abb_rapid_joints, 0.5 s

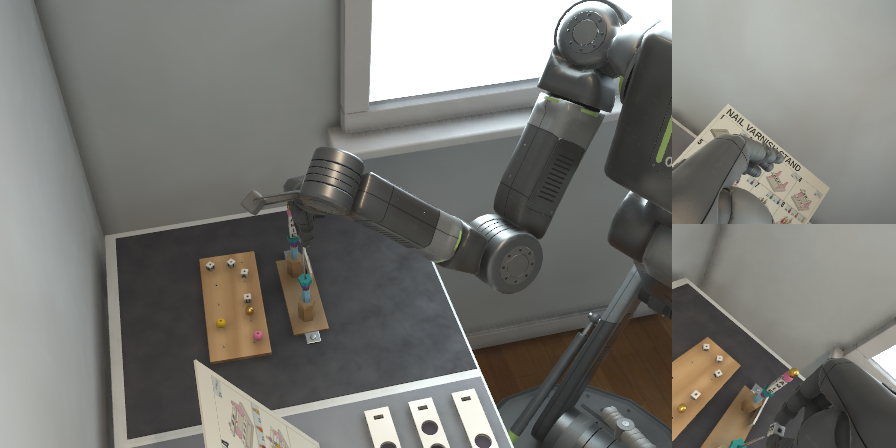R joints 36 -8 27 102 -68 -114 57, 387 -429 199, 0 0 -100, -44 -90 0, 0, tips 15 36 125, 16 59 126, 7 44 66, -10 41 59, -21 40 53. L joints 31 29 -10 105 83 -56 51, 511 106 386, -5 -98 -17, -100 5 1, 96, tips 15 12 123, 21 -106 124, 4 -106 125, -13 -107 122, -28 -104 102. Torso joints 354. Base. Camera 944 234 1088, -48 -51 -71, -73 69 0
T_ROB_R: MoveAbsJ [36.0,-7.6,27.0,102.3,-67.9,-114.5,57.0], vmax, fine, tool0;
T_ROB_R: g_MoveTo 0.2;
T_ROB_R: Set_thumb [14.9,36.3,124.8];
T_ROB_R: Set_index [15.7,59.0,125.5];
T_ROB_R: Set_middle [6.6,43.9,66.4];
T_ROB_R: Set_ring [-9.5,40.9,59.2];
T_ROB_R: Set_little [-21.4,40.5,53.3];
T_ROB_L: MoveAbsJ [31.4,29.4,-10.5,104.7,82.9,-56.2,50.9], vmax, fine, tool0;
T_ROB_L: g_MoveTo 96.0;
T_ROB_L: Set_thumb [15.0,12.0,123.1];
T_ROB_L: Set_index [21.1,-105.6,124.2];
T_ROB_L: Set_middle [4.0,-106.2,125.3];
T_ROB_L: Set_ring [-12.6,-106.9,121.5];
T_ROB_L: Set_little [-28.2,-104.4,102.2];
Set_torso [353.8];
Set_base [0.0,0.0,0.0];

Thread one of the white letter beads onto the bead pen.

T_ROB_R: MoveAbsJ [35.3,-7.0,26.5,101.2,-67.0,-115.1,59.4], vmax, fine, tool0;
T_ROB_R: g_MoveTo 0.0;
T_ROB_R: Set_thumb [15.1,43.3,123.0];
T_ROB_R: Set_index [16.6,52.3,123.6];
T_ROB_R: Set_middle [6.5,43.8,66.2];
T_ROB_R: Set_ring [-9.6,41.0,59.1];
T_ROB_R: Set_little [-21.2,40.5,53.2];
T_ROB_L: MoveAbsJ [31.4,29.4,-10.5,104.7,82.9,-56.2,50.8], vmax, fine, tool0;
Set_base [0.0,0.2,0.0];
